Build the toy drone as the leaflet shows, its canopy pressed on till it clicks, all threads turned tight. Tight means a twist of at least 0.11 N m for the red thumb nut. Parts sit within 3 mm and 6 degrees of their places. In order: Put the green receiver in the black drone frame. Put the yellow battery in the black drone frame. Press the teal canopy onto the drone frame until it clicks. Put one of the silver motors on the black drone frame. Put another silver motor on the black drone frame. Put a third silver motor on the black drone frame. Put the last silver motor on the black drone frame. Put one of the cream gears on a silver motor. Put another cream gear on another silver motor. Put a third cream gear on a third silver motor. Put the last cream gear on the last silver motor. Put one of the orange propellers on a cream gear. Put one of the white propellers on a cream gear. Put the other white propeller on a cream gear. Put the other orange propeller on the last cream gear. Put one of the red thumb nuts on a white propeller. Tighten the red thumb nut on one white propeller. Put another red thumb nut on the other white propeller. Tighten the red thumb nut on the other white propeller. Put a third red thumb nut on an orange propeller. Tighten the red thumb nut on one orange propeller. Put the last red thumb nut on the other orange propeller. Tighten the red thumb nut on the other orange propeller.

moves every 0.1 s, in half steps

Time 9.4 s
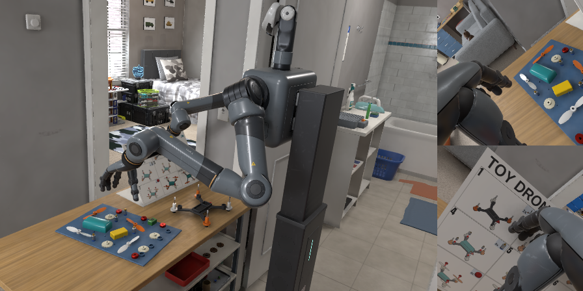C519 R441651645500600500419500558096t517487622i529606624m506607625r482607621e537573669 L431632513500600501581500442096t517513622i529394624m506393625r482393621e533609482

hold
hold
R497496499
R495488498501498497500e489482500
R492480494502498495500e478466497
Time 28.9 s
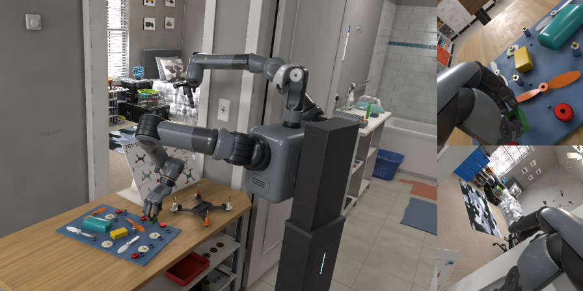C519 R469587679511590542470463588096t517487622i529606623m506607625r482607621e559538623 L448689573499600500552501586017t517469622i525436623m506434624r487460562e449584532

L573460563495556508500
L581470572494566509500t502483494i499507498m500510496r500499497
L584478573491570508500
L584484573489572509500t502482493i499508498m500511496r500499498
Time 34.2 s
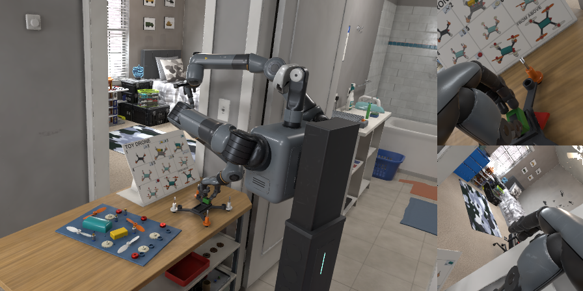C519 R469587679511590542470463588096t517487622i529606623m506607625r482607621e559538623 L502688620490599510585514449017t517468622i525436624m506433625r486458557e470583577

hold
L500502500
L500504500
L500506500
L500508500
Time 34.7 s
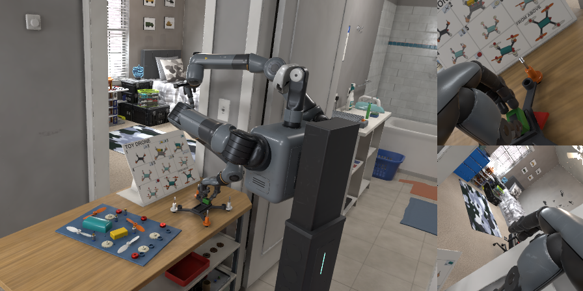C519 R469587679511590542470463588096t517487622i529606623m506607625r482607621e559538623 L502689620490599510585514449017t517468622i525436624m506433625r486458557e470583578

L502508499
L502508499
L502508499
L500506500
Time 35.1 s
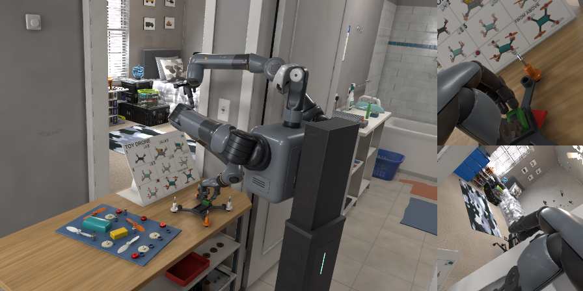C519 R469587679511590542470463588096t517487622i529606623m506607625r482607621e559538623 L502691620490599510585514449017t517468622i525436624m506432625r486458557e470585578

hold
hold
hold
Lt502486496i500506498m500510496r500500501
Lt501499500i500497500m500500499r500501504
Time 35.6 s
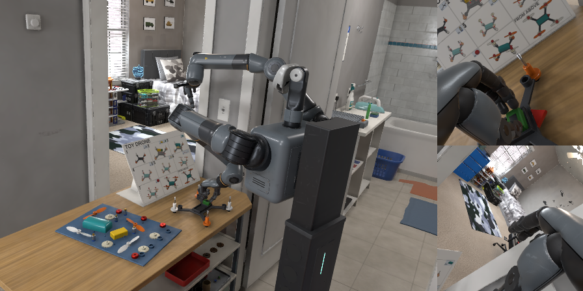C519 R469587679511590542470463588096t517487622i529606623m506607625r482607621e559538623 L502691620490599510585514449017t517468622i525436624m506433624r486458557e470585578

Lt500514502i501487501m500490500r500500507
Lt500519502i502483501m500486500r500502509
L500496500t500518501
L500490500
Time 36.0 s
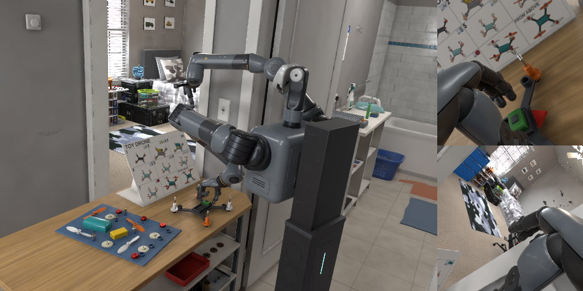C519 R469587679511590542470463588096t517487622i529606623m506607625r482607621e559538623 L502691620490599510585514449049t517486624i527420625m506420624r487460566e470585578

L497478495t500503500
L487468487501494497500
L465468470501474494500
L441474452503454493500
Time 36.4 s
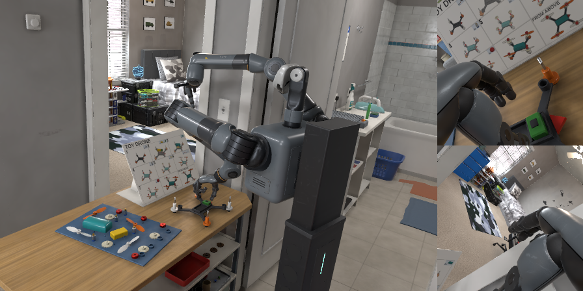C519 R469587679511590542470463588096t517487622i529606623m506607625r482607621e559538623 L497684615491599510591512461052t517488624i527419625m506419624r487460567e467580574

L427482440505436492500
L420488437504426491500
L419492435503422489500
L420494437504420491500
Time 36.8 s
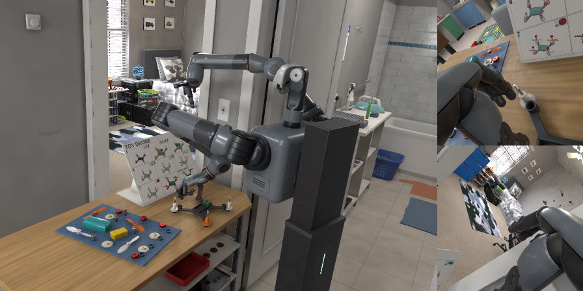C519 R469587679511590542470463588096t517487622i529606623m506607625r482607621e559538623 L480682601493599508599506516052t517487624i527419625m506419624r487460567e458580560

L422498436504420491500
L423498437502420492500
L423500437502422492500
L423500437502422492500
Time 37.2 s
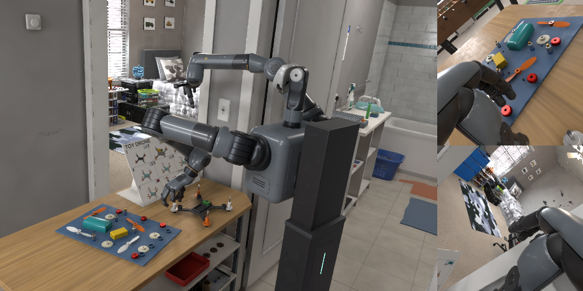C519 R469587679511590542470463588096t517487622i529606623m506607625r482607621e559538623 L463681588495600506572500570052t517487624i527419625m506419624r487460567e451582544

L423502437502422492500
L423502437500422493500e491506437
L423504437500422493500e496504448
L425506436501422494500
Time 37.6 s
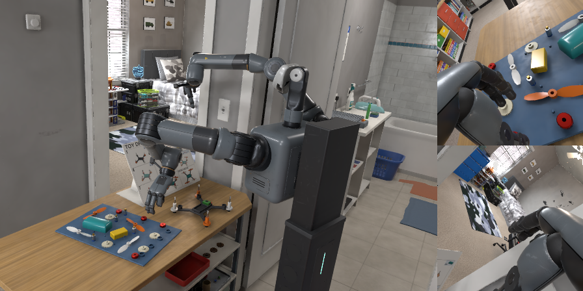C519 R469587679511590542470463588096t517487622i529606623m506607625r482607621e559538623 L446682574497600503519497598052t517487624i527419625m506419624r487460567e449583529

L425506436500422496500
L422508436500422496500
L421512434500422496500
L421514434500424496500
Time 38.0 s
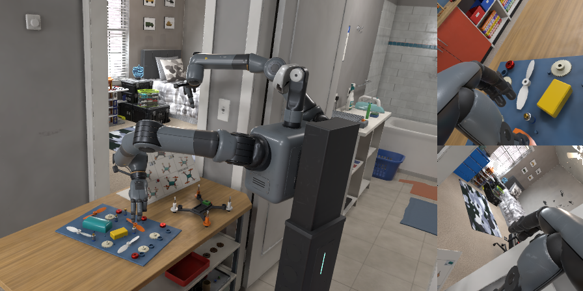C519 R469587679511590542470463588096t517487622i529606623m506607625r482607621e559538623 L429684560499600501459499591052t517487624i527419625m506419624r487460567e449587520

L427518440501434497500
L436524448499446498500
L459528465500468500500
L480530484
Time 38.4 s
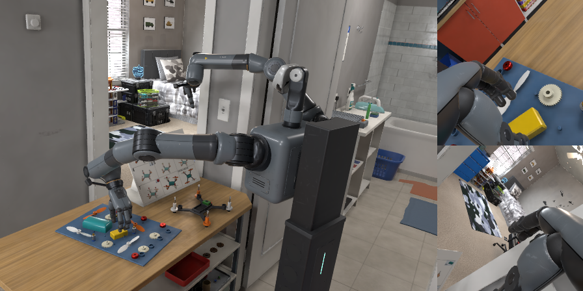C519 R469587679511590542470463588096t517487622i529606623m506607625r482607621e559538623 L417690550500600500431500572052t517487624i527419625m506419624r487460567e449593518

L492518495
L500506500498500501500
hold
hold
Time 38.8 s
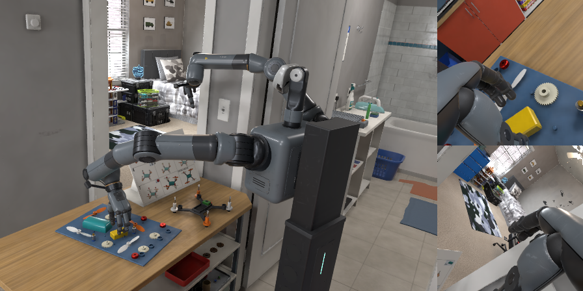C519 R469587679511590542470463588096t517487622i529606623m506607625r482607621e559538623 L417692550500600499431501572052t517487624i527419625m506419624r487460567e449595519

L500506500
L500512500503502501500
L501516502
L501516502
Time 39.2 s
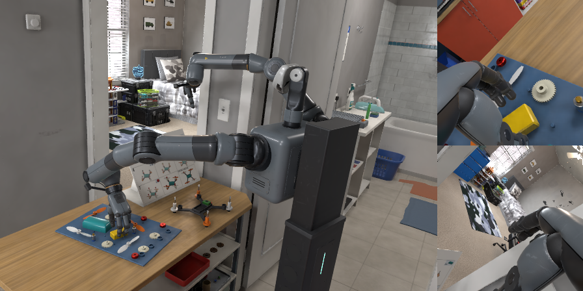C519 R469587679511590542470463588096t517487622i529606623m506607625r482607621e559538623 L417694550500600500432500573052t517487624i527419625m506419624r487460567e449596519

L501514502
L500512500
L500510500
L502506499
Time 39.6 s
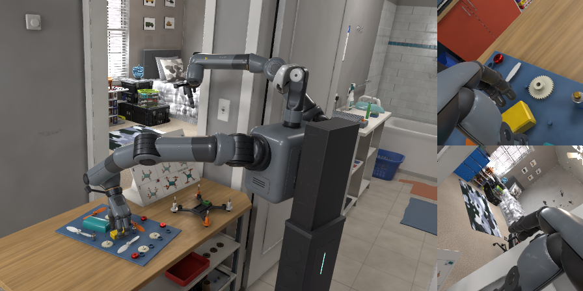C519 R469587679511590542470463588096t517487622i529606623m506607625r482607621e559538623 L417697550500600500432500573052t517487624i527419625m506419624r487460567e449598520

L502502499
hold
L500500500
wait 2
L500502500
L500504500
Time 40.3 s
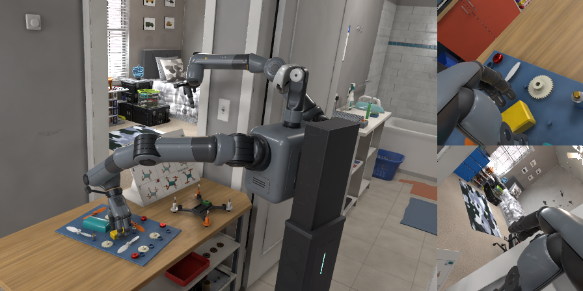C519 R469587679511590542470463588096t517487622i529606623m506607625r482607621e559538623 L417698550500600500432500573052t517487624i527419625m506419624r487460567e449598520

hold
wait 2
Lt500494500i500505500m500505500
hold
Li500505500m500505500
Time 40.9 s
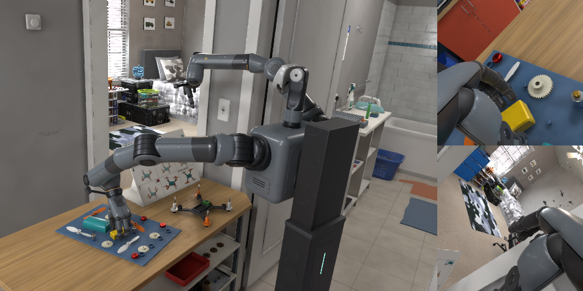C519 R469587679511590542470463588096t517487622i529606623m506607625r482607621e559538623 L417698550500600500432500573047t517485624i526422625m506421624r487460567e449599521

Lt500496500i499506500m500505500
Lt500496500m500505500
Lt500496500i499506500m500505500
Lt500496500i499506500m500505500
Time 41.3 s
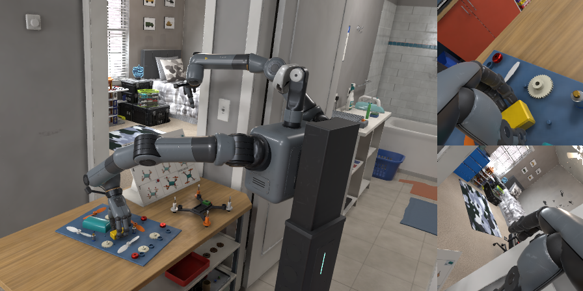C519 R469587679511590542470463588096t517487622i529606623m506607625r482607621e559538623 L417698550500600500432500573034t517479624i526429625m506428624r487460567e449599521

Lt500496500i499506500m500505500
Lt500500499i500501500m500505500
Lt500494499i500504499m500501500
Lt501483497i499508498m500505498r500500498
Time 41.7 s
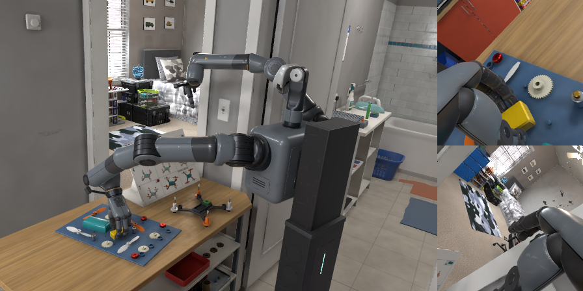C519 R469587679511590542470463588096t517487622i529606623m506607625r482607621e559538623 L417698550500600500432500573031t517480624i525432625m506432625r487460567e449598520

Lt502474493i499513496m500509496r500500497
L503490501t503473492i499514496m500511495
L503474501t503473491i499516495m500513495r500500497
L514456510500508500500t503473492r500500497
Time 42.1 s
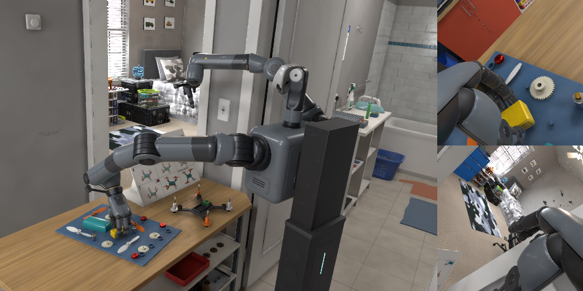C519 R469587679511590542470463588096t517487622i529606623m506607625r482607621e559538623 L417695550500600500432500573028t516477623i525432625m506432624r487460564e449597520

L535444525501524502500r500500497e503450489
L554446541501546502500i499515496r500500497
L569456553501566502500
L575468559501578502500t504473492r500499497
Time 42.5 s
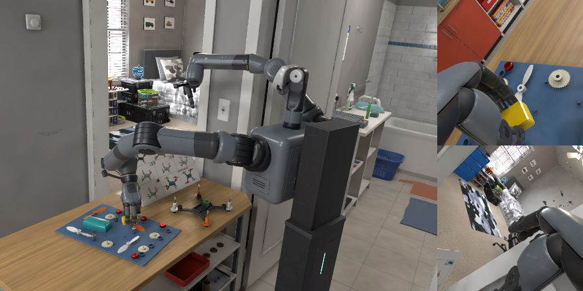C519 R469587679511590542470463588096t517487622i529606623m506607625r482607621e559539623 L426685557499600502453498588028t516477624i525432625m506432624r487460560e449587518

R500500500 L575478559500580504500
L574484557502580506500
L574486557500582504500r500499499
L571488557500580504500
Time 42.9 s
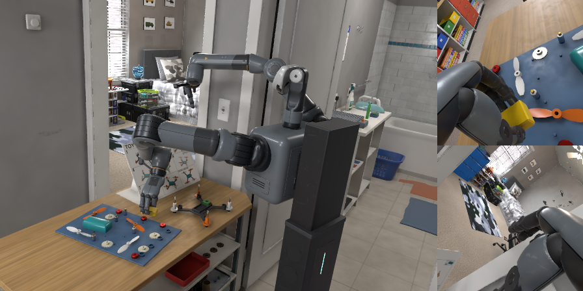C519 R469587679511590542470463588096t517487622i529606623m506607625r482607621e559539623 L444680571498600505521495598028t516477624i525432625m506432624r487459558e449582523

L571492557500580507500
L573496556501580509500e504486554
L573496556501580509500
L573498556501580509500
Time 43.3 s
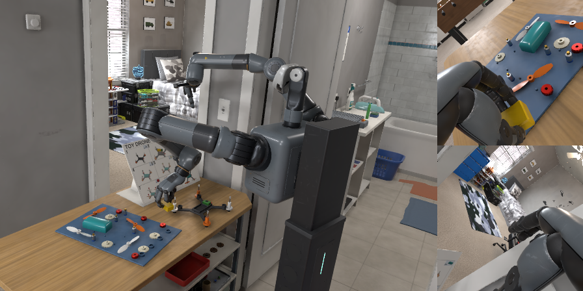C519 R469587679511590542470463588096t517487622i529606623m506607625r482607621e559538623 L460679583496600509574497567028t516477624i525432625m506432624r487458557e450579534

L572500554499580510500
L573500556499580510500
L575504555500580512500
L575506555500580512500
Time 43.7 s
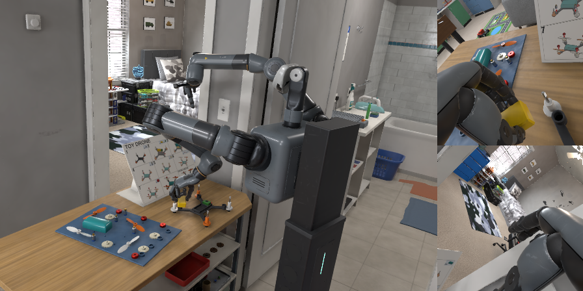C519 R469587679511590542470463588096t517487622i529606623m506607625r482607621e559538623 L476680596495599511599504511028t516477624i525432625m506432624r487458557e453578547

L576510556500580512500
L574514557499576513500
L572522554499568513500
L555528543501548509500
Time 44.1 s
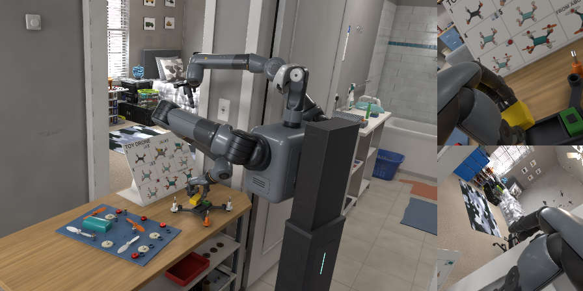C519 R469587679511590542470463588096t517487622i529606623m506607625r482607621e559538623 L492683608494599514588512454028t516477624i525432625m506432624r487458557e459579561

L531534523502522503500
L510528508500506500500
L501514502
L500502500
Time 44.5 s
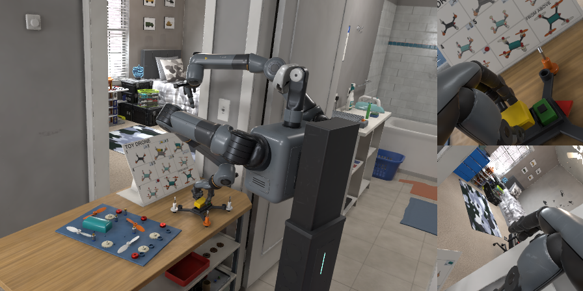C519 R469587679511590542470463588096t517487622i529606623m506607625r482607621e559538623 L496689611494599515583513445028t516477624i525432625m506432624r487458557e461583566

hold
hold
L500504500502498499500t505473492r500499499
L498512501502496496500
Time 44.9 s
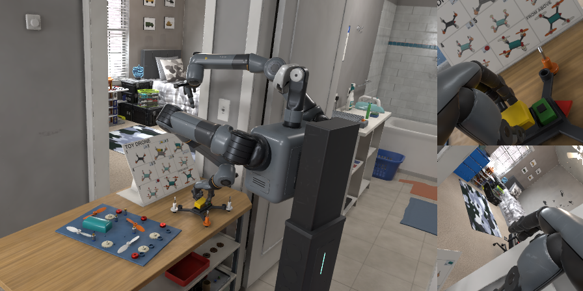C519 R469587679511590542470463588096t517487622i529606623m506607625r482607621e559538623 L496689611495599516583513447028t517477624i525432625m506432624r486457557e461584566

L498512501
L499510498
L501506494
L502502492498500501500
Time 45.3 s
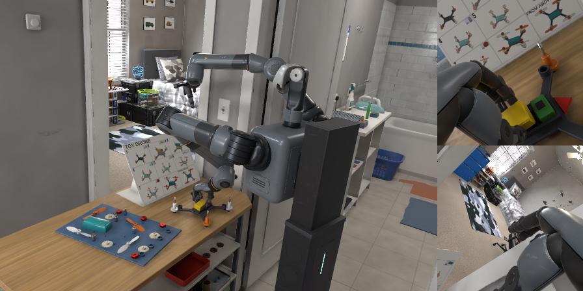C519 R469587679511590542470463588096t517487622i529606623m506607625r482607621e559538623 L496691611495599516584512447028t518477624i525432625m506433624r486457556e460585566

L500502496491500496500
L499504503483500492500
L497506507480498491500
L497506507481498493500
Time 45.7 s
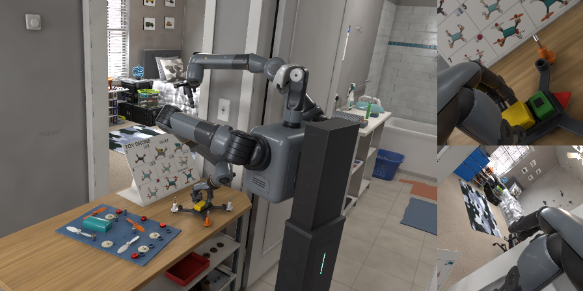C519 R469587679511590542470463588096t517487622i529606623m506607625r482607621e559538623 L496693611500600504585502447028t518477624i525432625m506433624r486457556e460584566

L498506504488500496500
L499506503
L498508501
L498508501
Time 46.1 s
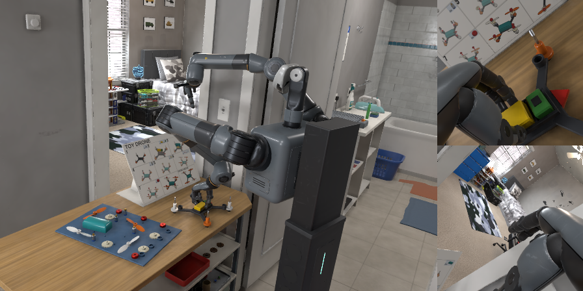C519 R469587679511590542470463588096t517487622i529606623m506607625r482607621e559538623 L495694611502600500584499446028t518477624i525433625m506433624r486457556e460584566

hold
hold
Lt502472491m500511496
hold
L500504500t502479495i499511497m500508498
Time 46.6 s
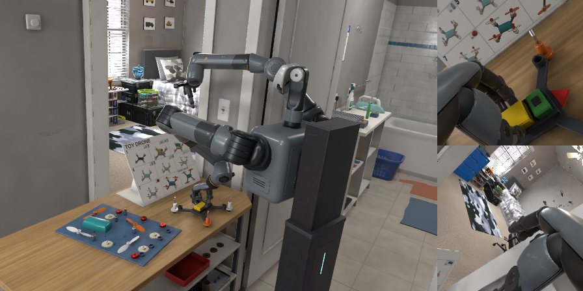C519 R469587679511590542470463588096t517487622i529606623m506607625r482607621e559538623 L495694611501600500584499446028t517477624i525433625m506433624r486457556e460584566

Lt501493499i500504499m500503499
Lt501501500i500499500m500499500
Lt501501500
Lt500501500i500498500m500498500
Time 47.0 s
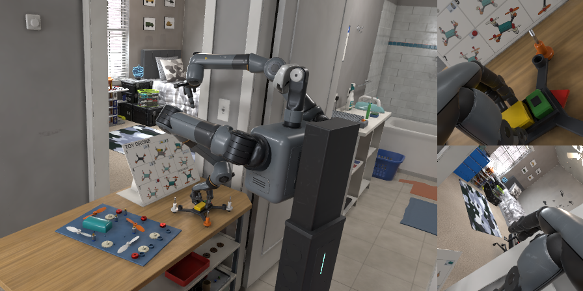C519 R469587679511590542470463588096t517487622i529606623m506607625r482607621e559538623 L495694612501600500585499447032t517480624i525431625m506432623r486457556e460584566

L500500500t500501500i500497500m500497501
L500492500t500504500i501492500m500493501r500501502
L497476499t500510500i501489500m500486501r500501505
L492460495500498500500t500513499i501486499m500483500r500501505
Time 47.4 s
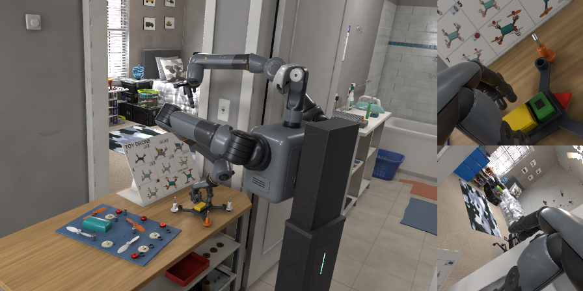C519 R469587679511590542470463588096t517487622i529606623m506607625r482607621e559538623 L495691611502600500585499447048t517486624i526422625m506422625r487458560e460583565

L470450486500490500500t500511500i501488500r500501505
L442446472500478500500r500501505e481450443
L414454462500462500500r500501505
L397466453500450500500
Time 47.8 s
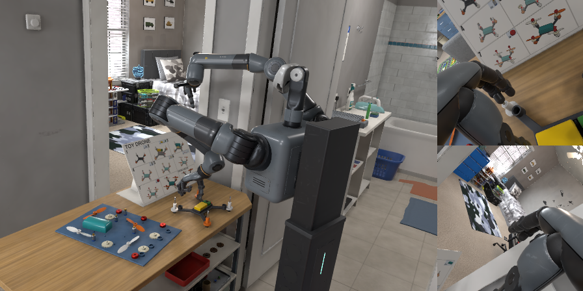C519 R469587679511590542470463588096t517487622i529606623m506607625r482607621e559538623 L480680605501600500594499466066t517495624i527412625m506412624r487459566e456573554

L388476450499442498500
L385484449499440498500
L387492448498438501500
L387494448498438501500
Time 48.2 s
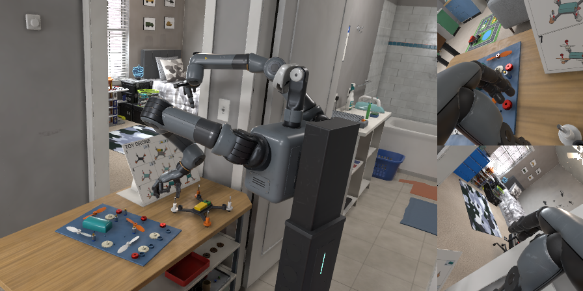C519 R469587679511590542470463588096t517487622i529606623m506607625r482607621e559538623 L456677594501600500599499512066t517495624i527412625m506412624r487459567e452572537

L387498448500438500500
L387502448500438500500e496508467
L385504449498438501500e497510481
L386506451499438503500e495518484
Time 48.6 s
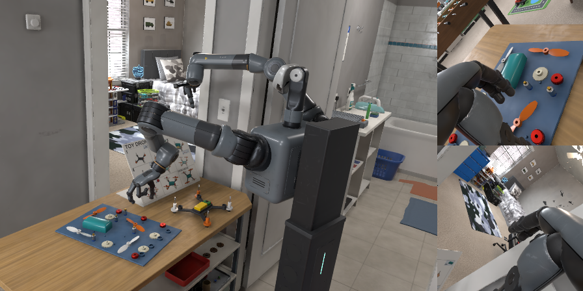C519 R469587679511590542470463588096t517487622i529606623m506607625r482607621e559538623 L430678582501600500582499557066t517495624i527412625m506412624r487459567e451574529

L388510450501440502500e494524490
L390512449500440500500e493528504
L390516449500442500500e494532513
L392520452501446502500
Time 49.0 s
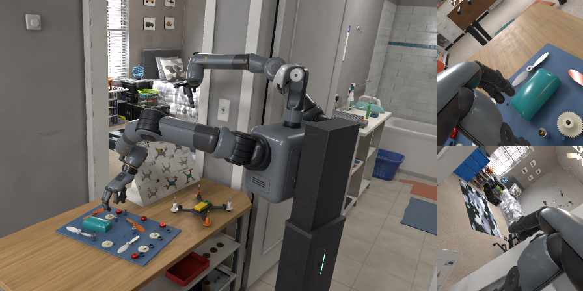C519 R469587679511590542470463588096t517487622i529606623m506607625r482607621e559538623 L406682571501600500548500588066t517495624i527412625m506412624r487459567e450580529

L404524456501454502500
L421526465501464502500
L448528478499480503500
L474528488499494503500
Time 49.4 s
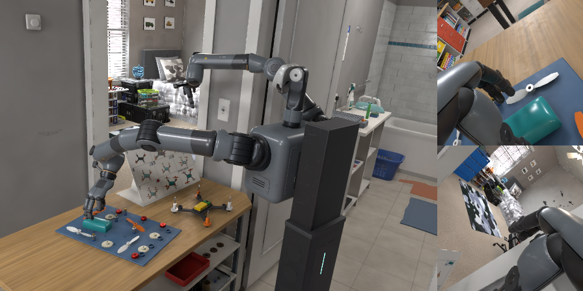C519 R469587679511590542470463588096t517487622i529606623m506607625r482607621e559538623 L391688565501600500527500596066t517495624i527412625m506412624r487459567e449591535

L490518495
hold
hold
hold
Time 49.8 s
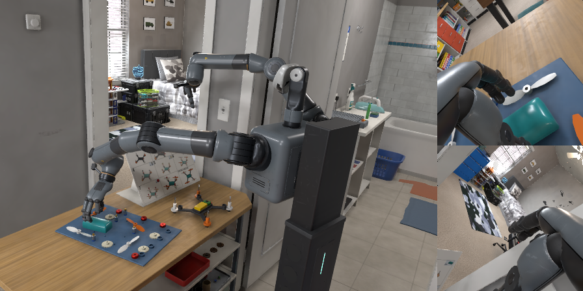C519 R469587679511590542470463588096t517487622i529606623m506607625r482607621e559538623 L390690564500600500528500596066t517495624i527412625m506412624r487459567e449593536

L503506501
L503514501
L502518499
L500518500
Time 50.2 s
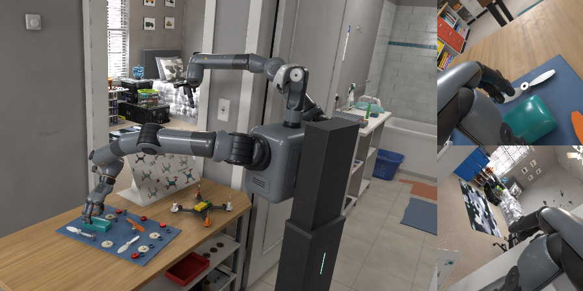C519 R469587679511590542470463588096t517487622i529606623m506607625r482607621e559538623 L391693564500600500528500596066t517495624i527412625m506412624r487459567e449595536

L501518502
L503518501
L500516500
L500516500
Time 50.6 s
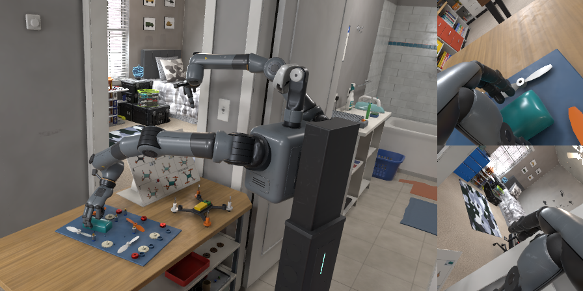C519 R469587679511590542470463588096t517487622i529606623m506607625r482607621e559538623 L391697564500600500528500596066t517495624i527412625m506412624r487459567e449597538

L500512500
L500508500
hold
hold
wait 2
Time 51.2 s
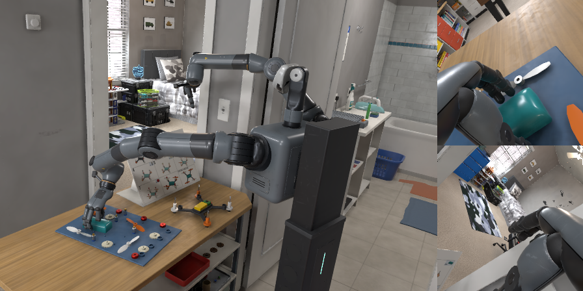C519 R469587679511590542470463588096t517487622i529606623m506607625r482607621e559538623 L391698564500600500528500596066t517495624i527412625m506412624r487459567e449599538

Lt500498500i500501500m500503501
Lt500496500i500503500m500505501
Lm500505500
Lt499496500i500503500m500505500
Lt499497500i500503500m500505500
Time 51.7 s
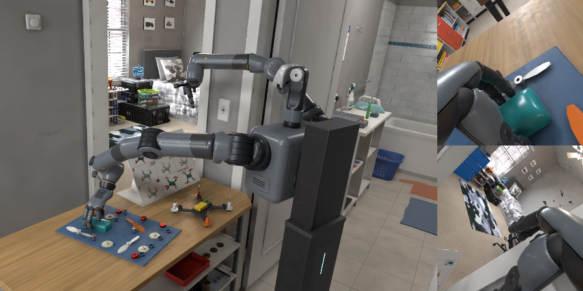C519 R469587679511590542470463588096t517487622i529606623m506607625r482607621e559538623 L391698564500600500528500596058t517491624i527415625m506418625r487459567e449599538

Lt500497500i500504500m500505500
Lt500497500i500504500m500505500
Lt500497500i500504500m500506500
Lt500496500i500505500m500506500
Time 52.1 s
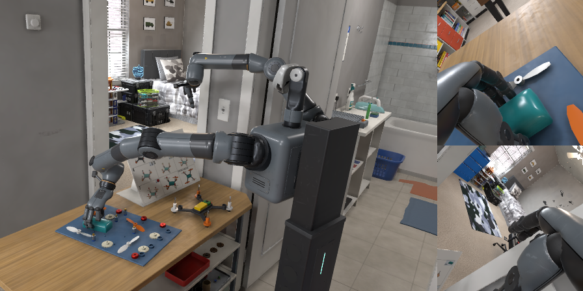C519 R469587679511590542470463588096t517487622i529606623m506607625r482607621e559538623 L391698564500600500528500596051t517489624i527419625m506423625r487459567e449599538

Lt500501500i500505500m500500499
Li499506499m500499499
Li499506499
Lt500495500i500502500m500502500
